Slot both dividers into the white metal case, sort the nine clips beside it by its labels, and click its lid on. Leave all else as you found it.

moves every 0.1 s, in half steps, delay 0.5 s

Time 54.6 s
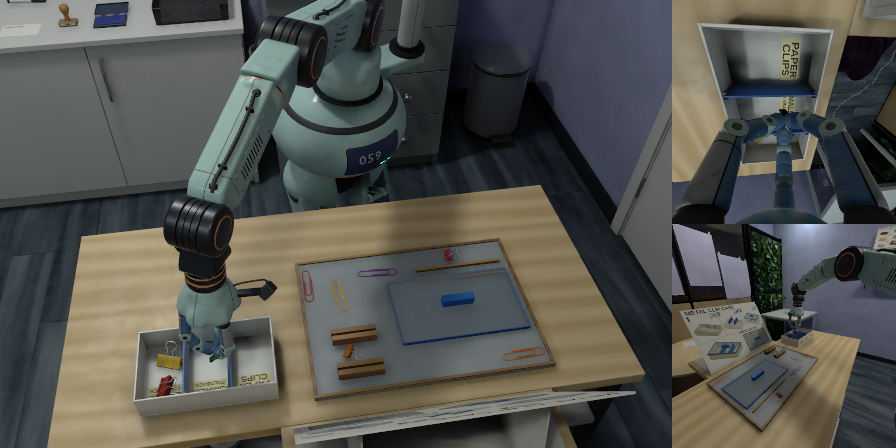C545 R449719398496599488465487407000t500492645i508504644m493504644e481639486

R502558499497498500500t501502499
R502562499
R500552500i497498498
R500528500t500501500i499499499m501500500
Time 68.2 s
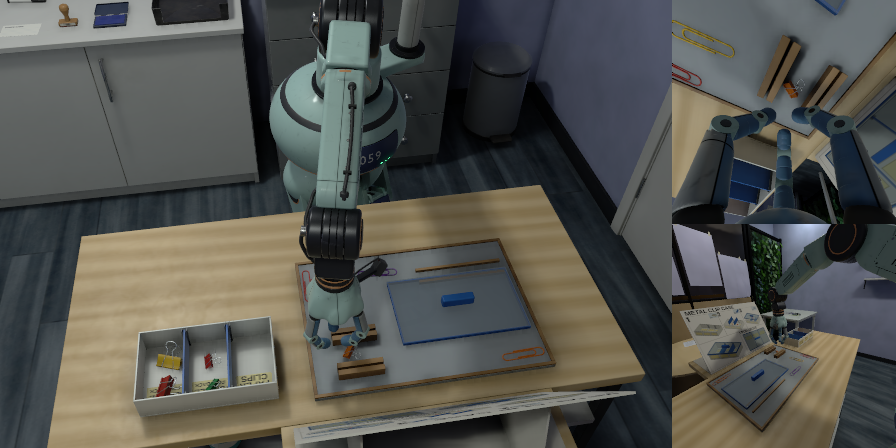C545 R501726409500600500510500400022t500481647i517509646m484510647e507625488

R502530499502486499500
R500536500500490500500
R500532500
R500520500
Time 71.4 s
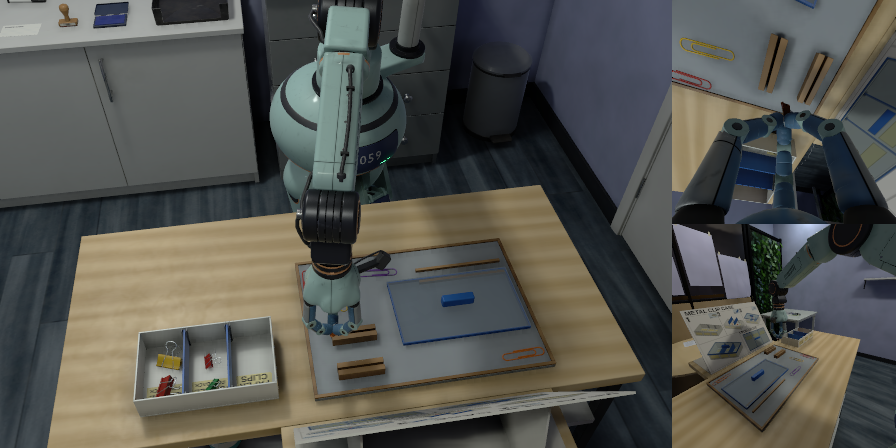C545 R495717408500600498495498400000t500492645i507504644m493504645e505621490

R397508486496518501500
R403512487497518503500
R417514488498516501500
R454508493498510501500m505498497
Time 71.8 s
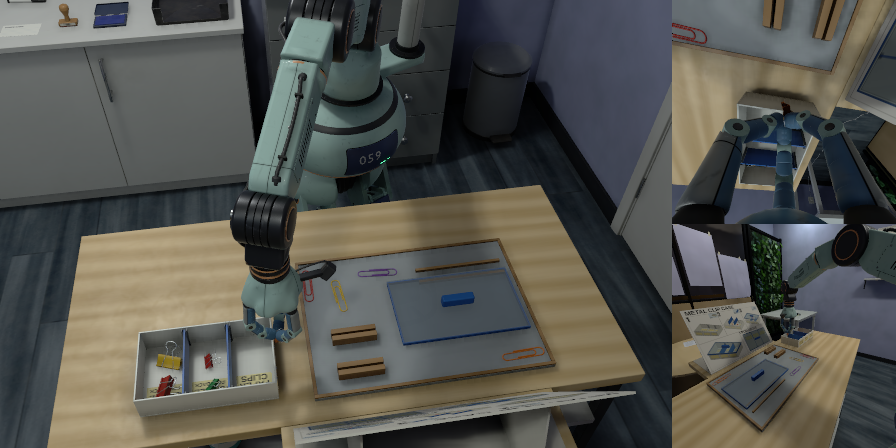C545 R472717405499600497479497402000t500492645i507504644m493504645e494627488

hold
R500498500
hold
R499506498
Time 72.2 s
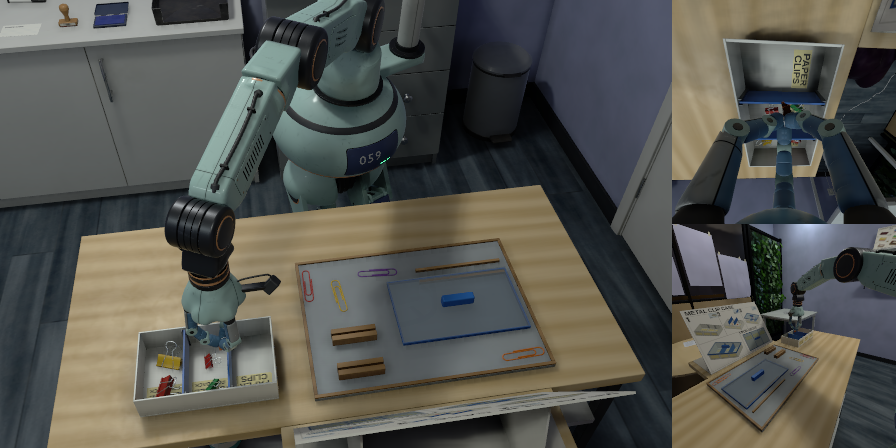C545 R450718402498600495466495406000t500492645i507504644m493504645e482637486

R500532497
R502558499
R500562500
R499552498t501504498i495496497m504499498
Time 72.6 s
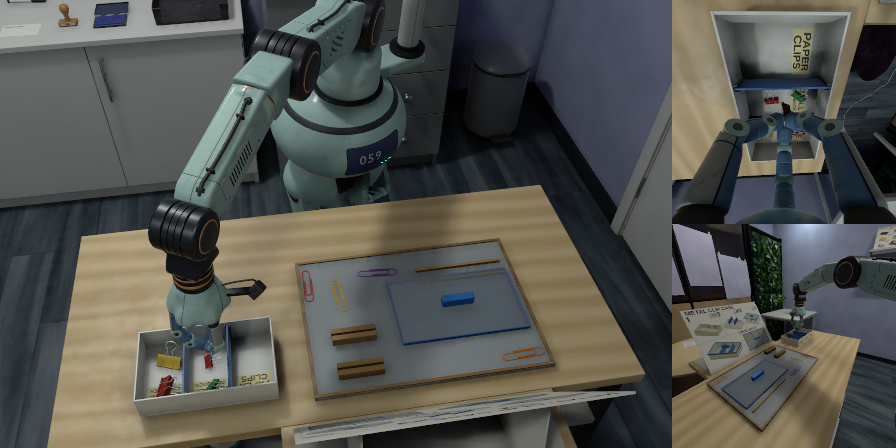C545 R447719402498600494463494407000t500492645i507504644m493504645e478642485

R500530500t500501499i498499499m501500499
Rt500499500i501501500m499501500
Rt500497500i503502500m497501500
Rt500495500i504502500m496502500
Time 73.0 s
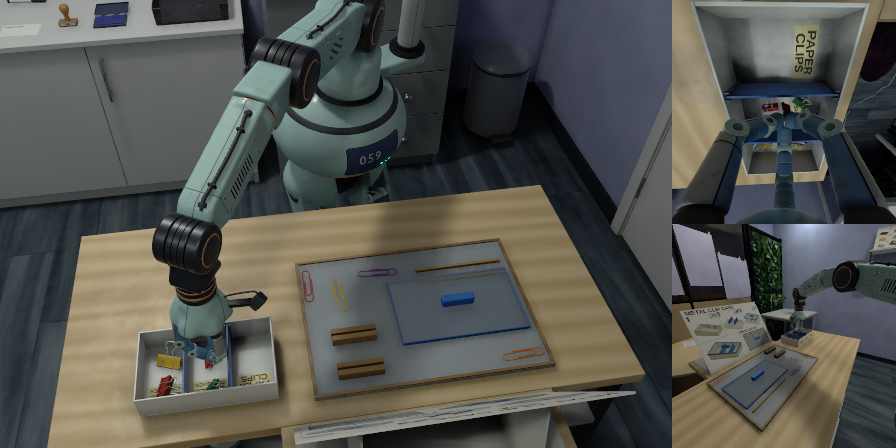C545 R446727401498600494463494407000t500492645i507504644m493504645e478646485

hold
Rt500495501i503501501m497502501
Ri503501501m497501501
Rt500497501m497501502
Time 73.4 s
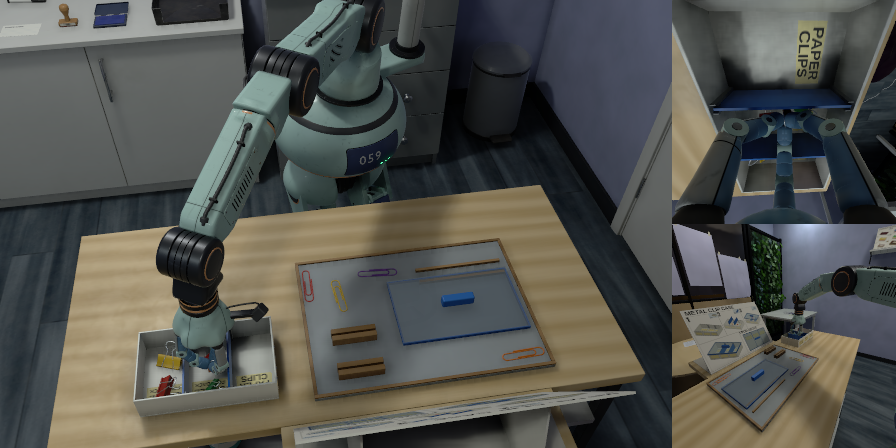C545 R446733401498600494463494407002t500491645i508505645m492505645e478649484

Ri502501501m497501501
Ri502501501
Rt500499500
hold
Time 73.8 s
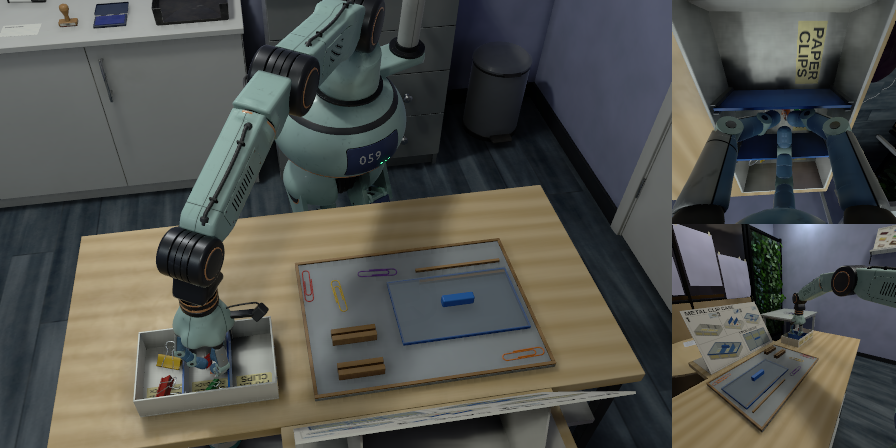C545 R446733401498600494463494407011t500486646i511507645m489507645e478649484

hold
R500478500
R500454500
R500442500502500499500
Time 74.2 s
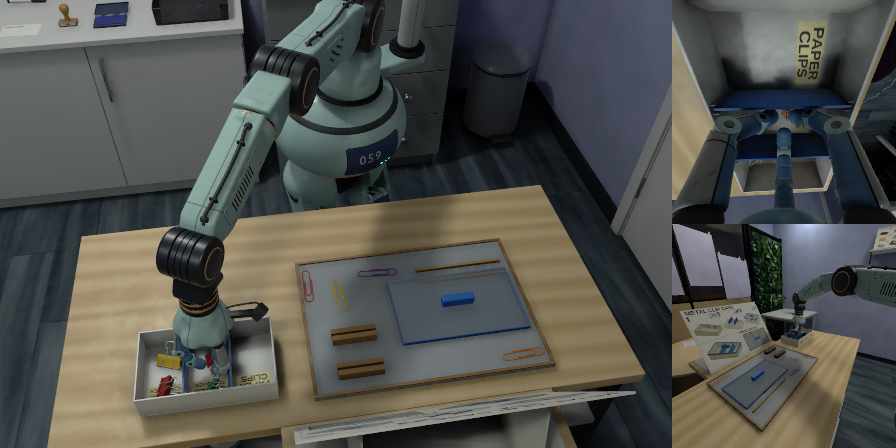C545 R446733401498600494463494407016t500484646i514508646m486508646e478649484

R500448500504500499500
R499468498
R500490500502500499500
hold
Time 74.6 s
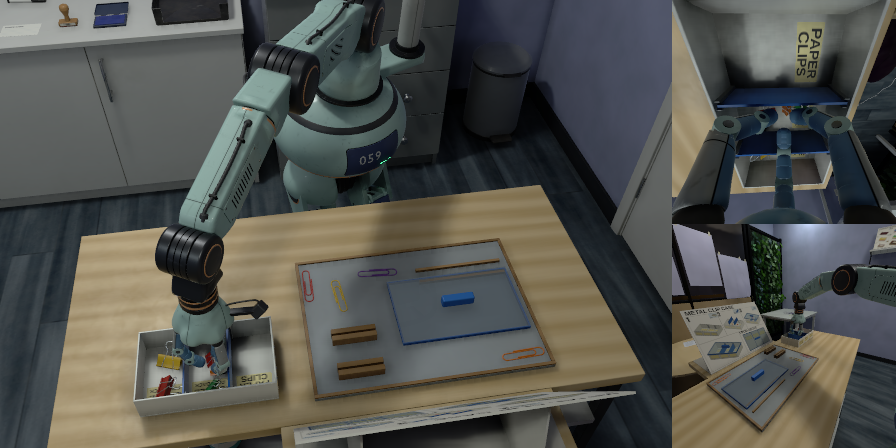C545 R446729401498600494463494407017t500483646i514508646m486508646e478648484

hold
Rt500499500
Rt500490503i509505503m492505503
Rt500470506i527516506m473515506
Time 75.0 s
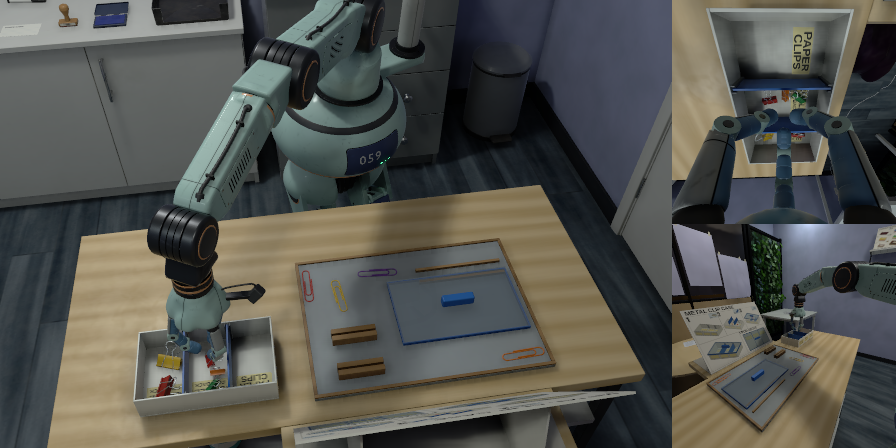C545 R446720401498600496463496407017t500483646i514508646m486508646e478646485

Rt500453504i545526503m455526503
Rt500448498i547528498m452528498
Ri534520494m466520494
Rt500479495
Rt500491497
hold
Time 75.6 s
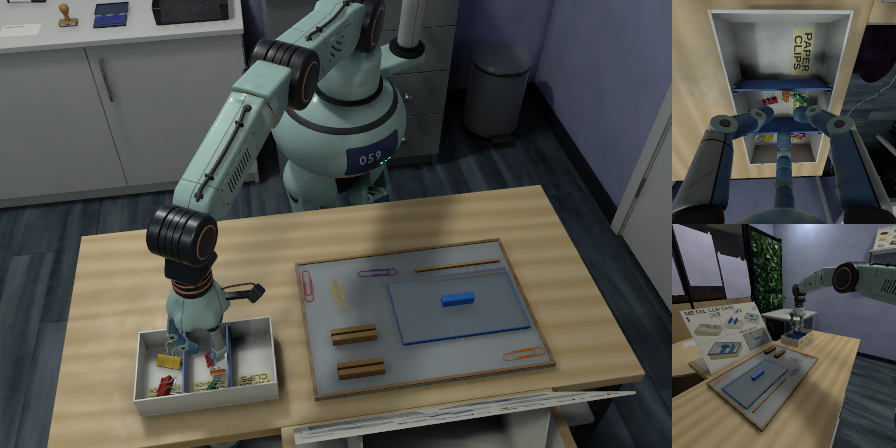C545 R446720401499600496463496407037t500472650i523513649m478513649e478646484

R504500502500502500500t500506500i496497500m505497500
R529500517500514500500t500514500i490494500m511494500
R556500536500526500500i490494500m510494500
R572496549502534499500t500509499i491495499m509495499
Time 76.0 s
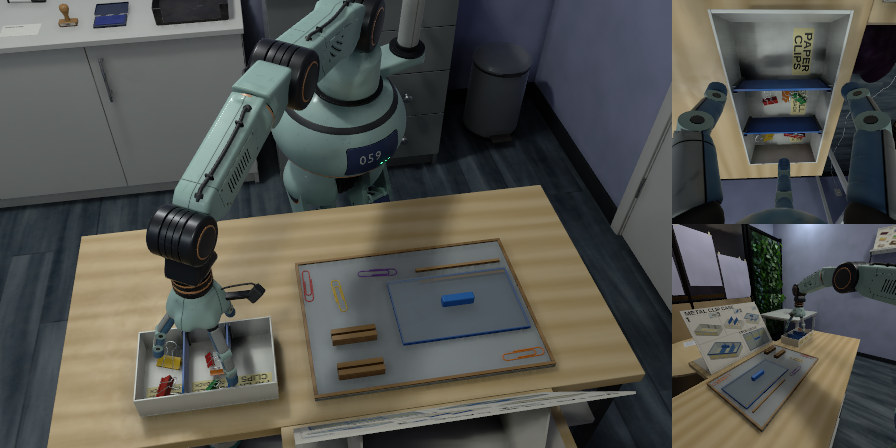C545 R446720401499600496463496407142t500421648i568540648m432540648e478646484

R572498551502536499500t500506500i491495500m510494500
R573500550502536499500t500505500i490494500m510494500
R573500550503538497500t500505500i490494500m511494500
R576504550503538497500t500506500i490494500m510494500
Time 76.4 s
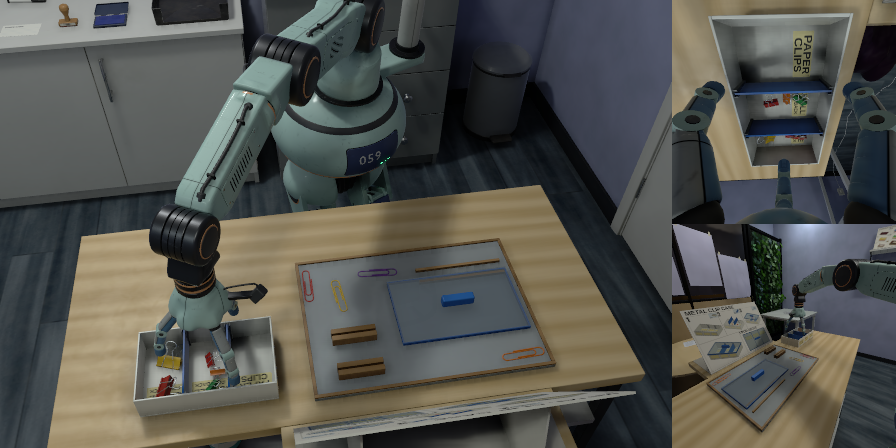C545 R449721403499600496459496409135t500424647i566538647m435538647e480642485

R573508550502536499500t500508500i490494500m510494500
R572514549502538499500t500508500i490494500m510494498
R572518549503538497500t500509500i490494496m510494494
R571524547503536497500t500509499i490494491m510494490
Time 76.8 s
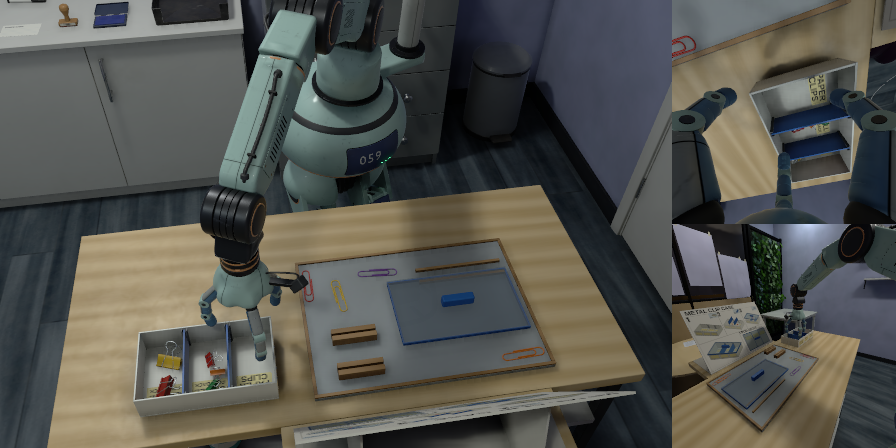C545 R464721413498600497437496423109t500435647i554531647m447530647e489622491

R571528547502536499500t500509500i488493487m511494488
R565528544502536499500t500511495i490494489m510494491
R558526539502532499500t500512492i490495494m509495496
R535516525502520499500t500512489i497499498m503498499
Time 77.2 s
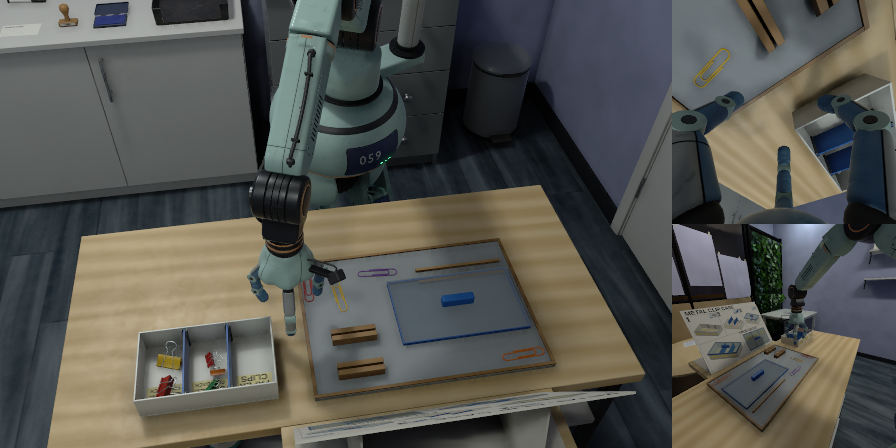C545 R481722424499600498417498444085t500443647i542524647m459524646e498612496

R511506509t500513490i495498500m504498500
Rt500510494i497498500
Rt500507497
Rt500504500i499499500
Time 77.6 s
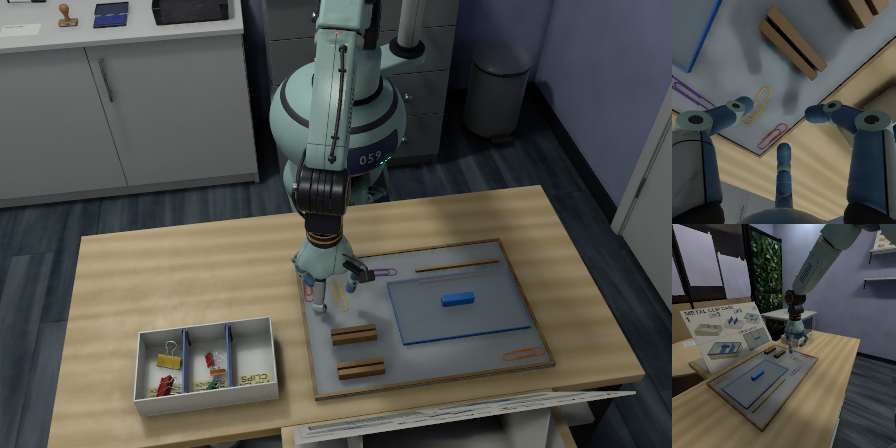C545 R496728434499600499405499469056t500455646i528516635m473516634e505608499

Rt500495502i496498498m504498498
Rt500495501i500500499m500500499
R502512499t500503499i501500500
R500538497t500506498i502501501m498501501
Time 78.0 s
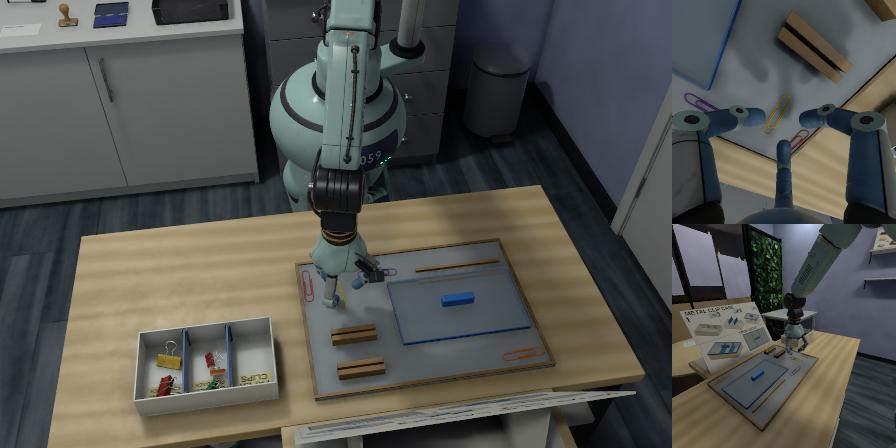C545 R500730437500600500403500477037t500471634i522513633m478513633e507607500

R499554498500498500500
R499548498
R500532500
R500514500
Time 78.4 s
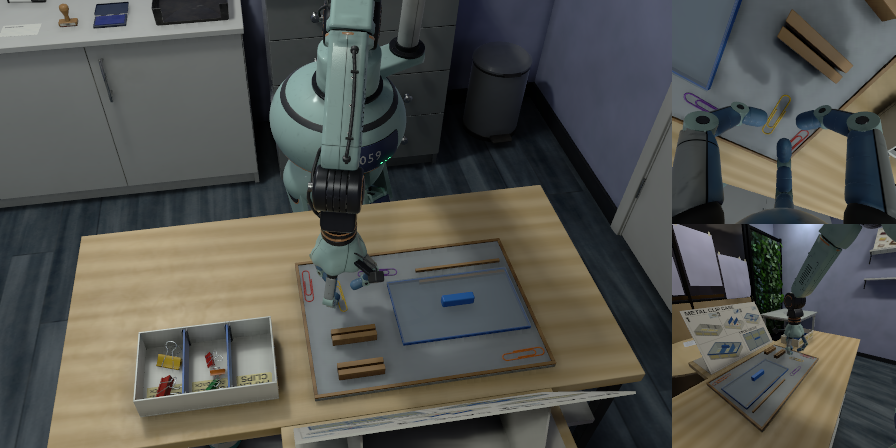C545 R500730437500600500403500477034t500470634i519511632m481511632e507607500

hold
Rt500510500i491495500m509495500
Rt500511500i490494500m510494500
Rt500511500i490494500m510494500
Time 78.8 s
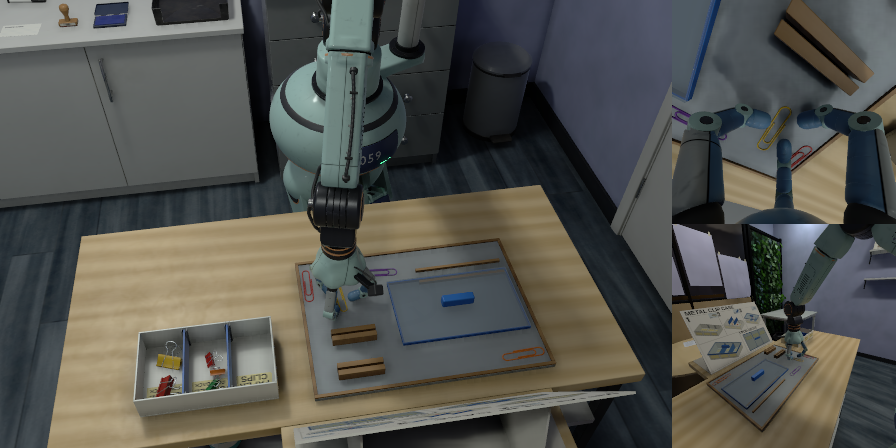C545 R500740437500600500403500476033t500476633i521512633m479512633e507613495

Rt500499499i499499499m500499499
Rt500501497i496497496m501497496
Rt500503495i493495493m504495494
Ri494496495m504496496
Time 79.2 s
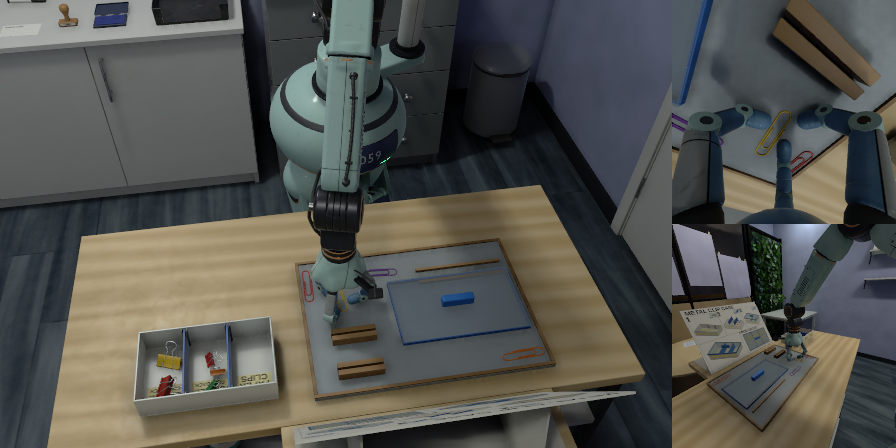C545 R500741437500600500403500476031t500477632i520512632m479512632e507613495

Rt500504498i495496497
Rt500503498i495496497m502496498
hold
hold
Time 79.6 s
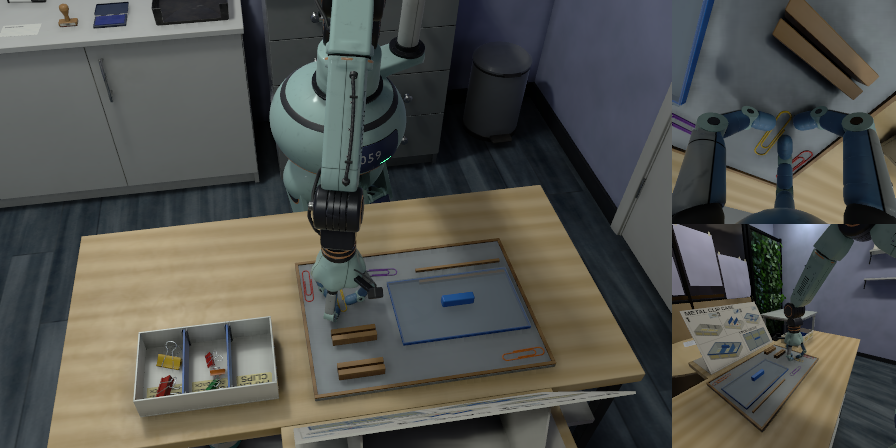C545 R500741437500600499403500476022t500481632i517510633m484510632e507613495

R498478501499502498500
R497448500495506497500
R493418495486510491500i498497498m499497499
R486408491481514487500i500498499m498498500
R470414475477518486500
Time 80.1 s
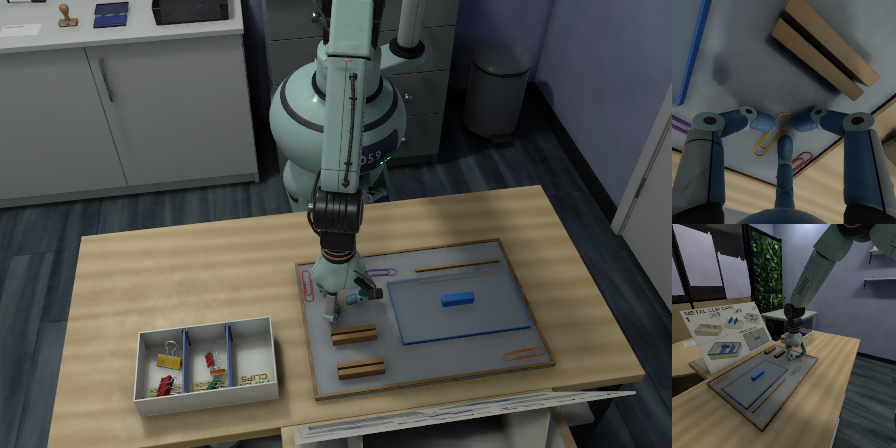C545 R500741436500600499403500476021t500480631i517510631m486510631e507613495

R457434460476518484500
R441460442476516484500t500505498i498497499m501496499
R432486432477516486500
R427498426477516486500
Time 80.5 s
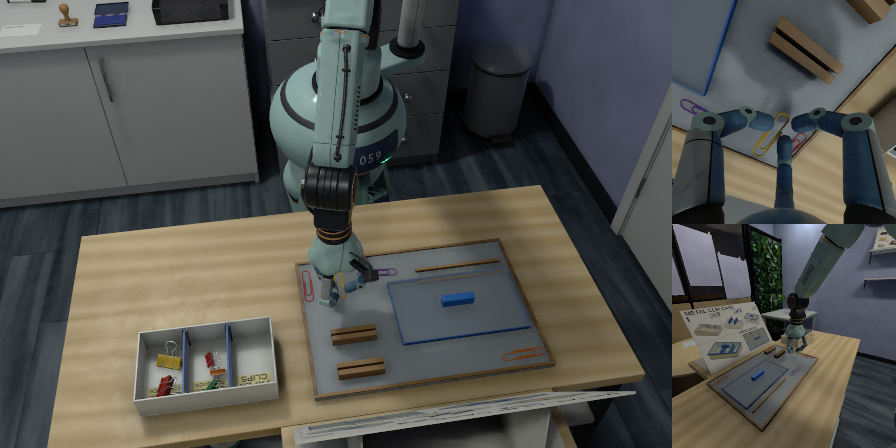C545 R499728435505600492402503482021t500480632i515509631m486509631e506606501

R425502427477516486500t500505498m503496499
R424506426475516487500t500506497i497496498m504495498
R427510426477516489500i496496498
R433512433479514489500
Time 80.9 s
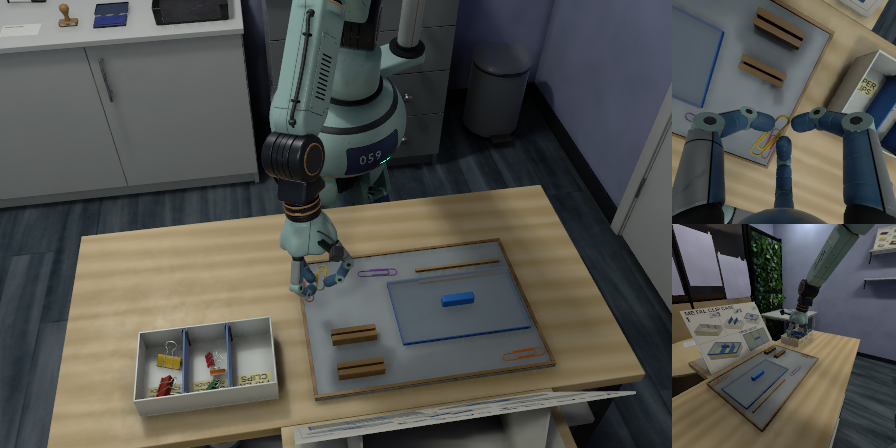C545 R489716425513595473401512493021t500480632i516508631m484509631e500600507

R443514441481512490500m503494497
R467510465488508495500
hold
R500500500t500505497i498497498m501495498
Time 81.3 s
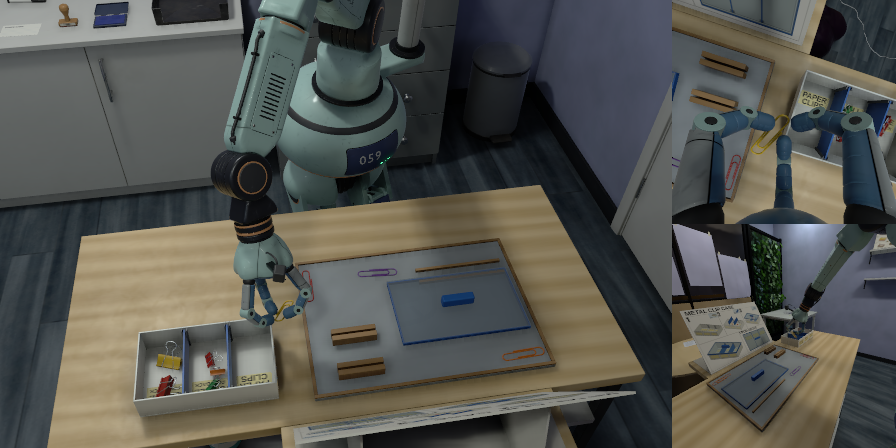C545 R473716409518588456402521502021t500480632i516508631m484509632e489607502

Ri499498499m500496499
R500506500499500498500
R500534500
R500560500
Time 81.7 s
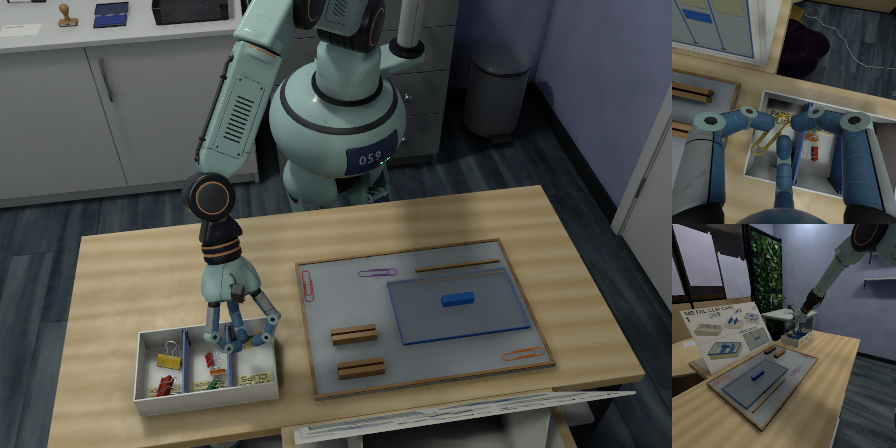C545 R463718398520582446404528507021t500480632i515508632m485509632e481616497

R500564497
R499554498t500504498m501497499
R500530500t500501500i500499500m500499500
R501510502t500499500i501501500m499501500
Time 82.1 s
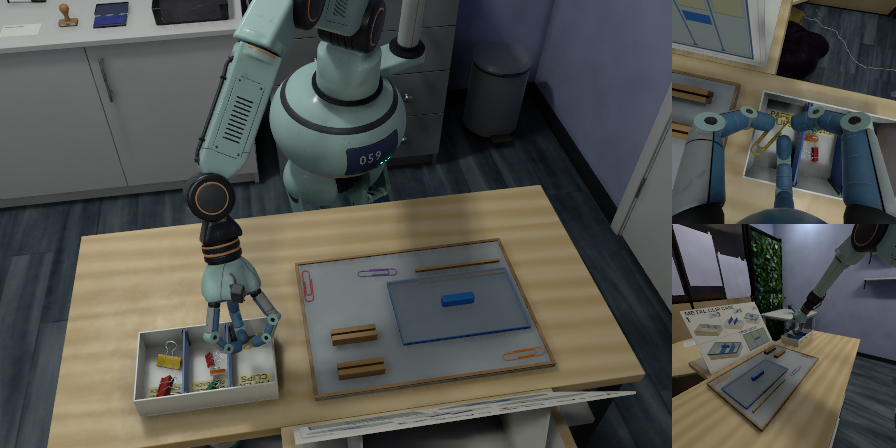C545 R463719399520581445404528507021t500480632i516508632m484509632e481617497

Rt500497500i503502500m497502500
R500500500t500495500i504502500m496502500
Rt500497500i504503500m496502500
Ri503502501
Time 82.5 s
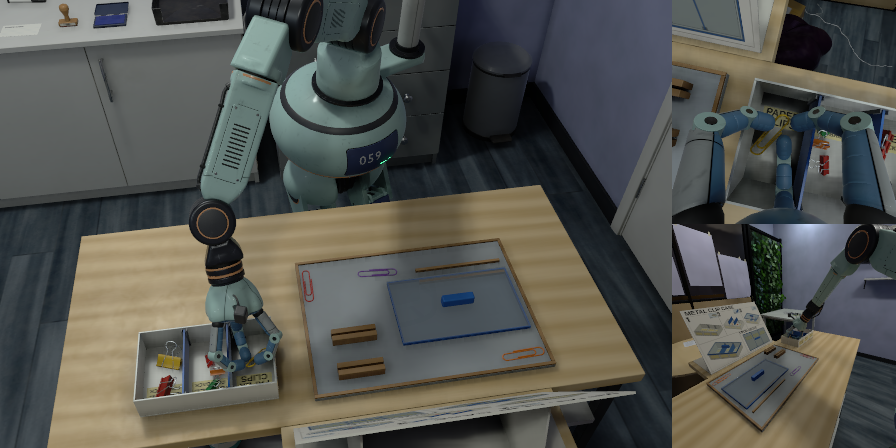C545 R463731398520581445404528507021t500480632i516508632m484509632e479624493

hold
hold
Ri500501500
hold
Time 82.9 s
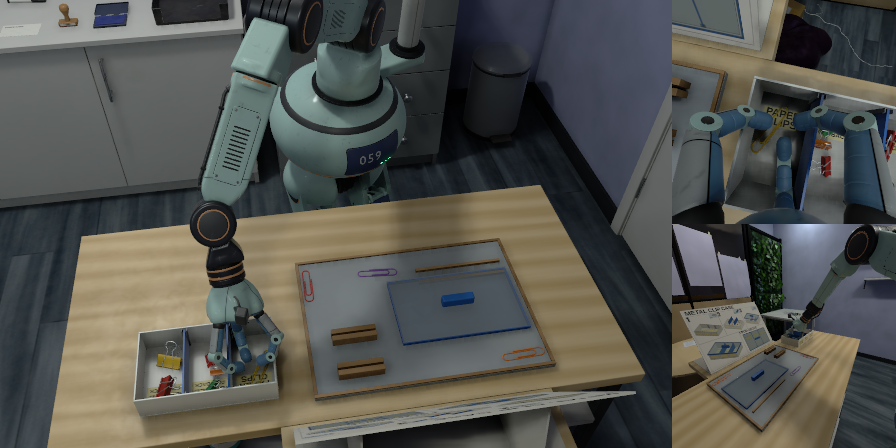C545 R463732398520581445404528507027t500477633i518509632m482511632e479625493

hold
Rm499501501
hold
R503478503501498502500
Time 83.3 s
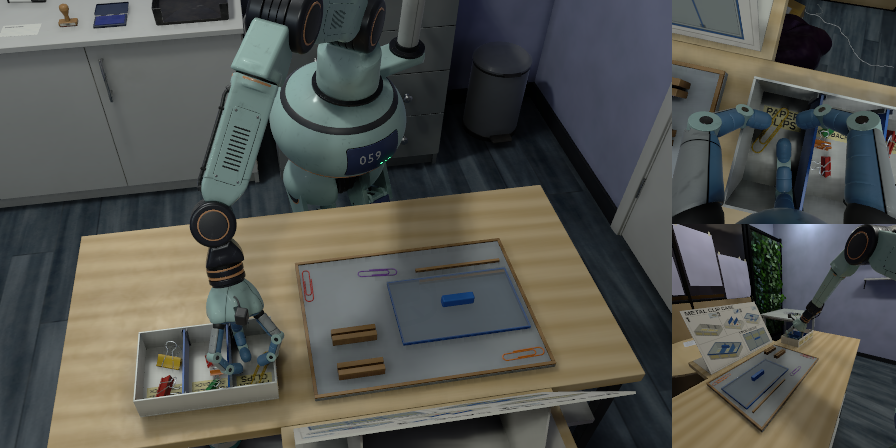C545 R463732398520581445404528507031t500476633i520511633m480511632e479625493

R508444509504494505500
R524438527509488508500
R545458551515480511500
R561478566518474514500
R569490575519472515500
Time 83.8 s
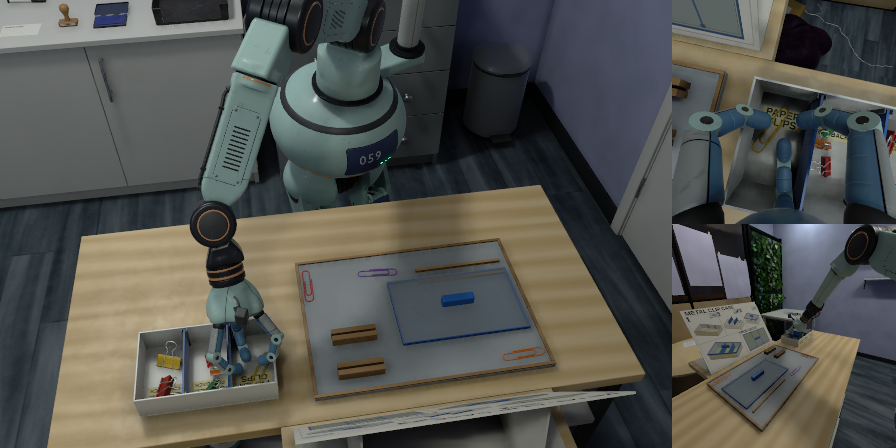C545 R463732398520581445404528507031t500476633i520512632m480512633e479625493

R571498578519472515500
R571500578519474515500
R573502580520474517500
R573504580520472517500t500499500i501500500
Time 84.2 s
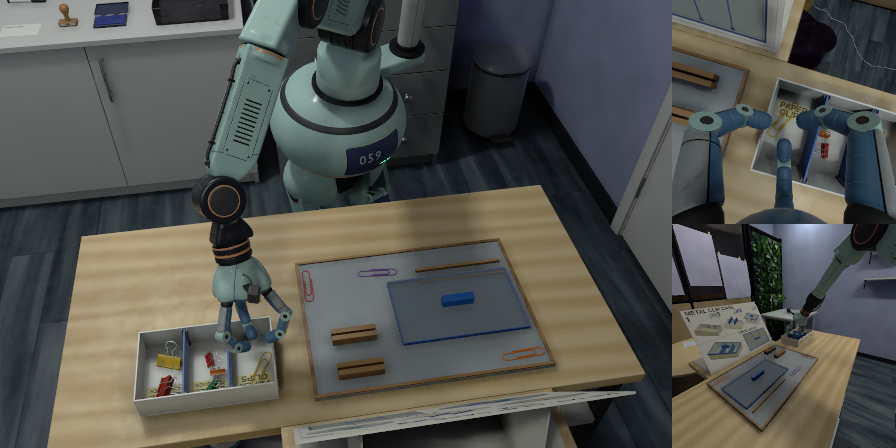C545 R468721405520585452403522499031t500476633i520512632m479512633e484615498

R574508579520472514500
R573514577520472514500
R570524577520472517500
R567530574519474515500
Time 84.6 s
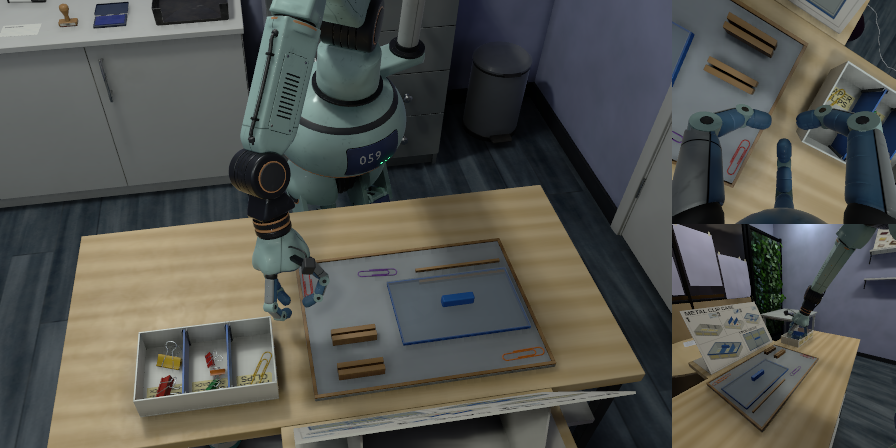C545 R483720421518593467402512482031t500476633i520512632m479512633e493604504

R565534571518476514500
R557532562516478512500
R540524542514484509500
R517510520507492505500
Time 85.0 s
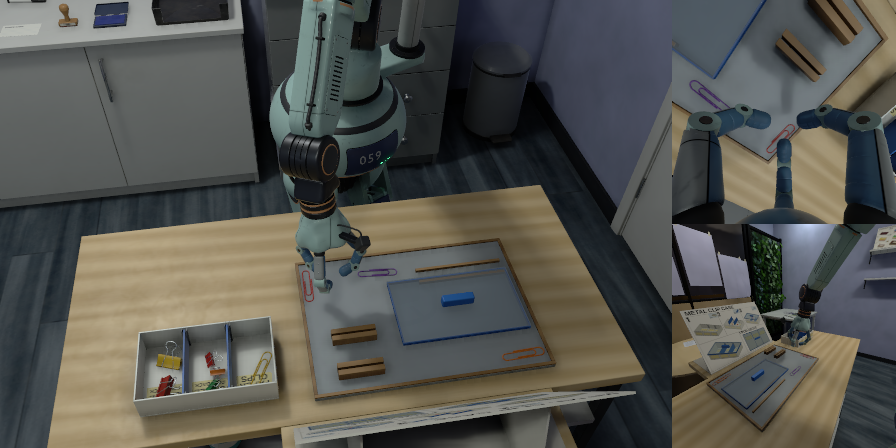C545 R499722439511598483407504464032t500476632i521512633m479512633e504598509

hold
hold
R499504498
R502528499
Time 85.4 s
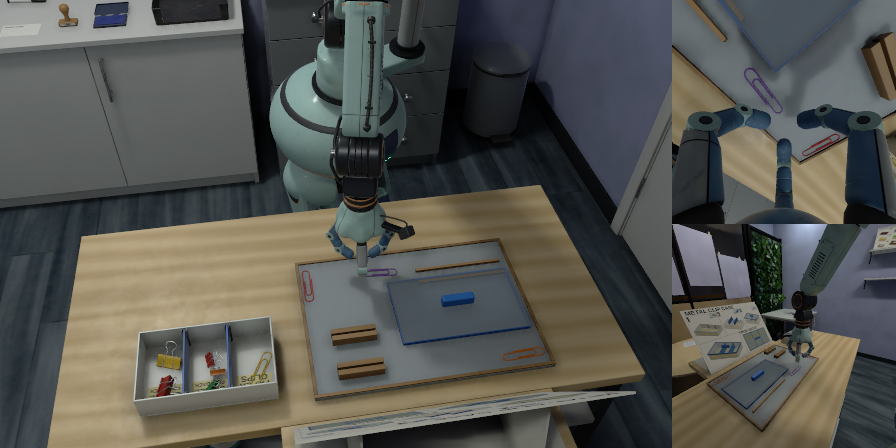C545 R512729454502600497415500447033t500475632i521512633m479512633e513598510

R502552499502502499500
R500552497
R500538500
R500520500
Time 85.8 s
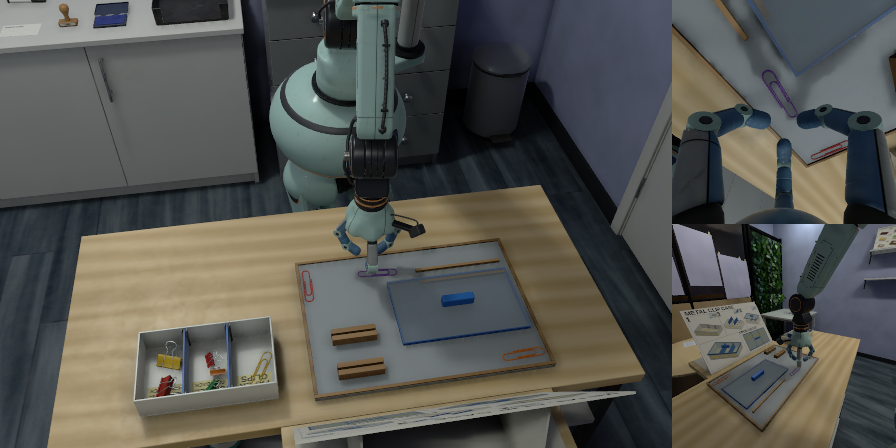C545 R514730457500600500417500444033t500475632i521512633m479512633e515598509

hold
R500506500t500512500i490495500m510494500
hold
Rt500511500i490495500m510494500
